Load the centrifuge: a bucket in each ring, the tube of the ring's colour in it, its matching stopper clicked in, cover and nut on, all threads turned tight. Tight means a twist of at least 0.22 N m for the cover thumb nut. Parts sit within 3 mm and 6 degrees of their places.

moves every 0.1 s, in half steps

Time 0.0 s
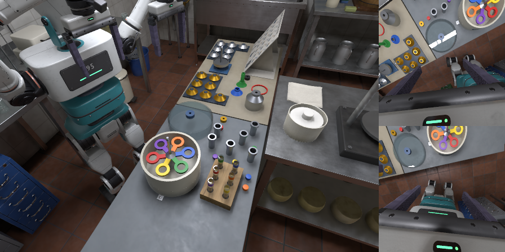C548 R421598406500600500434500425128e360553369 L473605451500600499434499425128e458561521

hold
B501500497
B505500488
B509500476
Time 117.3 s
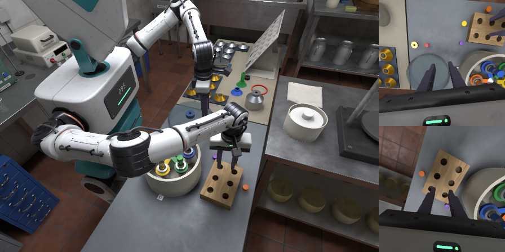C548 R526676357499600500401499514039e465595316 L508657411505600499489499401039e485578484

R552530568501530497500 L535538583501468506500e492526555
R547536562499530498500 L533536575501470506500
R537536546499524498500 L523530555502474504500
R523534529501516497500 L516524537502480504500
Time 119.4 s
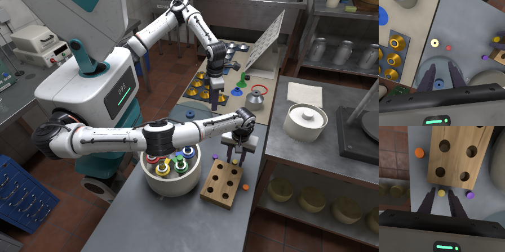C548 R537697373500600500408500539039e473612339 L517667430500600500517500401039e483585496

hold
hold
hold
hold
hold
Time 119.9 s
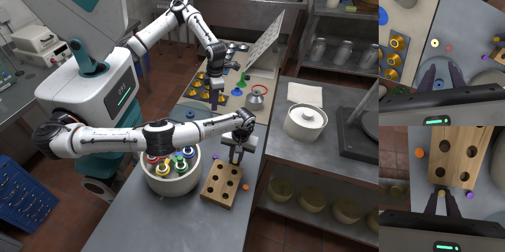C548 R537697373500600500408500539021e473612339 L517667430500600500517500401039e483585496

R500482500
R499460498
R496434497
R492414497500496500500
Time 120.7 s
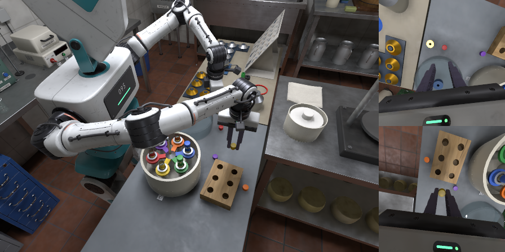C548 R531664371501600500404501528021e469594332 L517668426499600500504500400039e485585493

R444414479500476500500 L501512448500532500500
R434424475501472502500e460444444 L500514442500534500500e520502452
R420438471499468503500e453450438 L502518441500536500500e520504447
R412452468499464503500e450462431 L501518439497536499500e520510447
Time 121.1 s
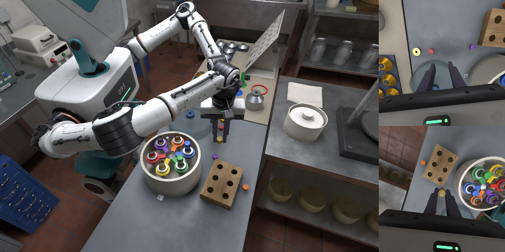C548 R515648365501600500400501505021e459581318 L517672413499600501477500403039e490586482

R409466465501464502500e448474428 L500520437497536499500e520514447
R406478465499464503500e448484428 L500522437500536500500e519516444
R404490465499464503500e448492432 L502524436500536500500e518518442
R404498465500462504500e447500435 L502526436499536498500
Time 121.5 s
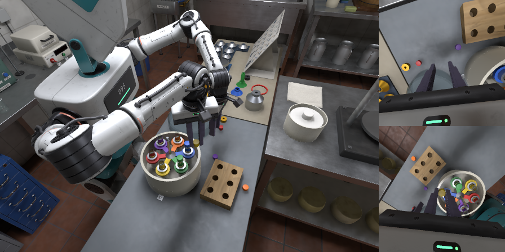C548 R494644357501600500403501477021e447576302 L517677398499600501451500413039e495590469

R407506466500462504500e446506438 L501528439499536498500
R410512467499464503500 L500528442498536501500
R415516469499464503500 L502530445498536501500
R424520473501466502500 L500530451499532498500
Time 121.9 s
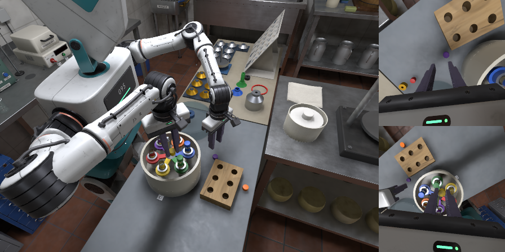C548 R475646350501600500413501451021e435579288 L517683386499600501429500430039e497596457

R443520480501472502500 L501526462499526498500
R461516486499480503500 L501522475499520498500
R479514493499488503500 L503516487499512498500
R490510498 L499510494
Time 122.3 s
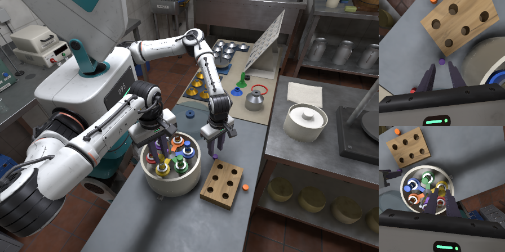C548 R467649347500600500420500440021e430582283 L517688381500600500420500440039e497600451

hold
R500502500 L500502500498500501500
hold
L500500500500500500500
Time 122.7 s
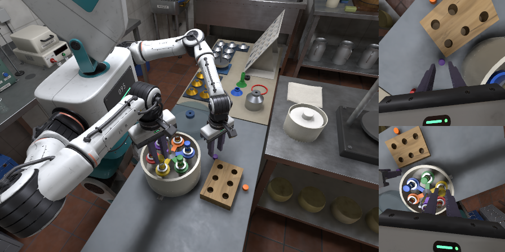C548 R467650348500600500420500440021e430583282 L517688381499600500420499440039e498601451

L500500500
R496508506 L502506499
R495518512 L502512499
R496520509 L502518499
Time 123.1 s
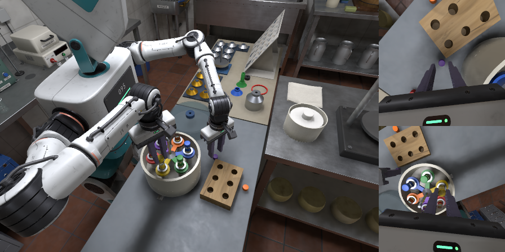C548 R466652349500600500420500440021e431583283 L517690380500600500420500440039e498602450

R497518504 L502524499e501508493
R498520501 L499526498e501508493
R499524498 L499522498e502512495
R500528500 L500518500e501508497
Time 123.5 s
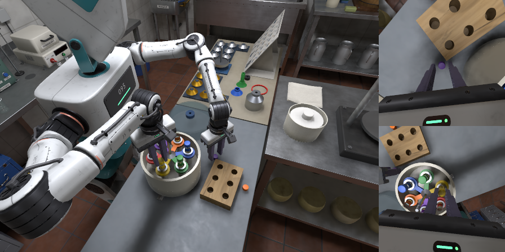C548 R466657349500600500420500440021e432584283 L517695380500600500420500440039e498604449

R500530500 L500516500
R499530498 L500512500
R499528498 L502508499
R499516498
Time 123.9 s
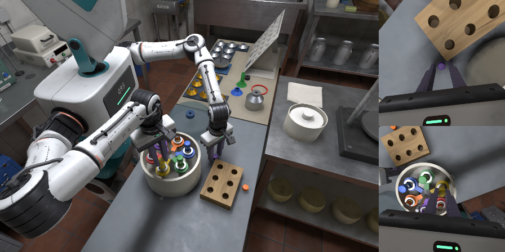C548 R466657349501600500420501440021e432585283 L517697380500600500420500440039e498605449

R499504498
R499500498 L502500499
hold
hold
hold
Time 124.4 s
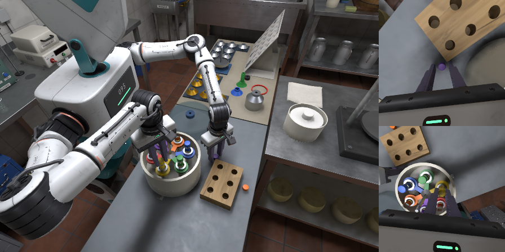C548 R466657349500600500420500440021e432585282 L517697380500600500420500440039e498605449

R500500500500498500512 L500500500500500500471
hold
hold
hold
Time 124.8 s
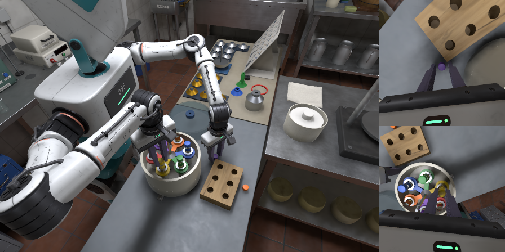C548 R466657349500600500421500439031e432585282 L517697380500600500420500440027e498605449

hold
hold
hold
hold
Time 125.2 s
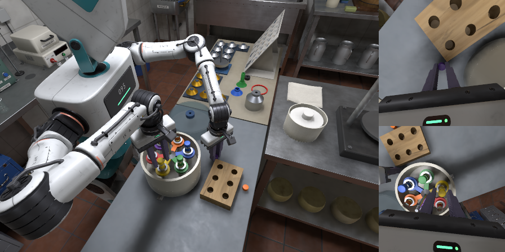C548 R466657349500600500420500439033e432585282 L517697380500600500420500440021e498605449

R500484500 L500484500
R504466500500500500506e492482506 L497466504
R526456498500494500500 L487448513500494500500
R552460496500488500500 L475438526500488500500
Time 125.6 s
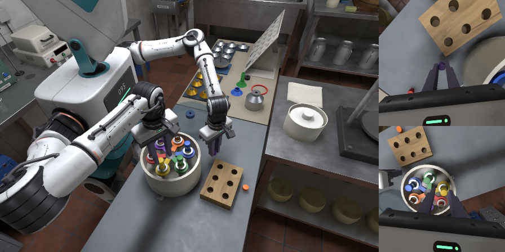C548 R470649349500600500422500437039e431582284 L515688382500600500422500437021e498601451

R578482494500484500500 L467432532501486502500e490448543
R593506493500482500500 L459430534501484502500e487446540
R595522493500482500500 L452432533501482502500e483448542
R593532493499482498500 L448434531501482502500
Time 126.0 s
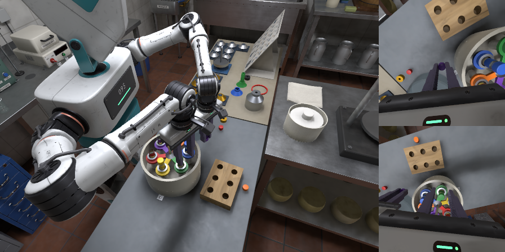C548 R490651347499600501432500427039e441584289 L505673390500600499431500428021e495589461

R591538494499484498500 L444434526501480502500
R591542494499484498500 L441436521501480502500
R589546493499484498500e545526536 L437438514501478502500
R586550493499486498500e544526538 L435440504501478502500
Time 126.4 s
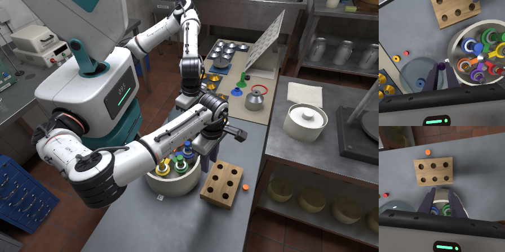C548 R510660346499600500441499419039e452590297 L492659394500600499444500417021e490580468

R584552493501486497500e545534540 L430444495501478502500
R584556493501484497500e544540543 L428448487501476502500
R582560494498484496500e542542548 L428454473501474502500
R580560495498486496500e543548554 L429464462501474502500
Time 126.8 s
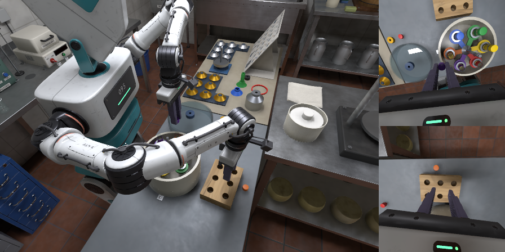C548 R528673345499600500451499413039e462599307 L476648389500600500460500408021e484570465

R576562495499486498500e540552561 L434478453501476502500
R569562494501486497500e537548564 L442492447500476500500
R556552496501488497500 L457508455498480501500
R541540497498492496500 L472516467498486501500
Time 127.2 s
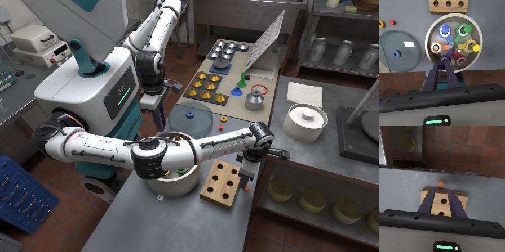C548 R541685344499600501459500409039e470610322 L464647379500600501476501403021e478564452

R524528499498494496500 L487518482
R511518499 L495514491
Le497496499
R503502501
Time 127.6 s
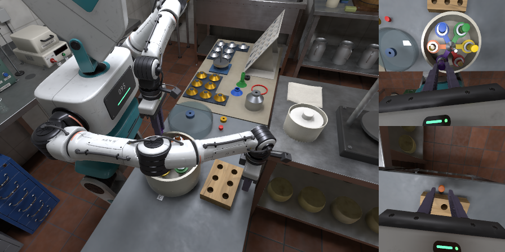C548 R544688344500600500461500408039e471613325 L463649377499600500478500403021e478564449

L499500503
hold
R500502500 L500502500
R500506500 L494512501
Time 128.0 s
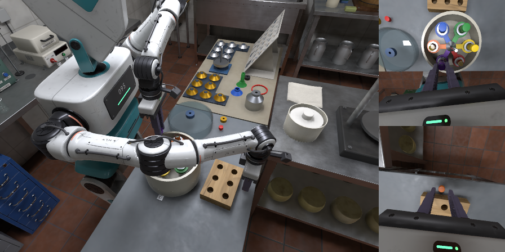C548 R544688344500600500461500408039e471613326 L463650377500600500477500403021e478564449

R500514500 L488522504
R501520502 L491522505
R501524502 L496518502
R501524502 L498520501
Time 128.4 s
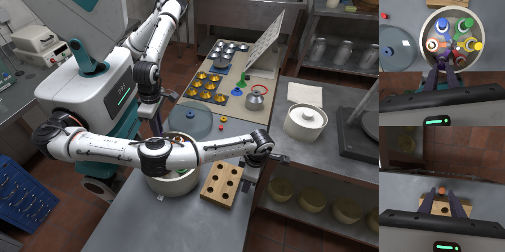C548 R544692344500600500461500408039e471616326 L461654378499600500477500403021e478565448

R498524501 L499522498
R500520500 L499526498
R500516500 L500530500
R500512500 L499530503
